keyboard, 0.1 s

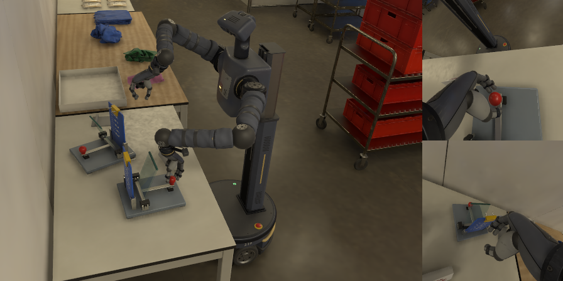R -267 874 1606, -2 100 0, -99 -2 11, 30, tips 15 24 124, 24 69 125, 6 69 125, -10 40 66, -21 39 60. L -108 1109 1329, -19 94 -28, -54 -34 -77, 42, tips 15 -17 124, 24 -75 125, 6 -75 125, -10 -41 63, -21 -39 57. Base. Camera 1986, 3 56 83, 100 -5 0

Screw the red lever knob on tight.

L> a1 f1 q11 ring 0 2 1 little 0 0 1
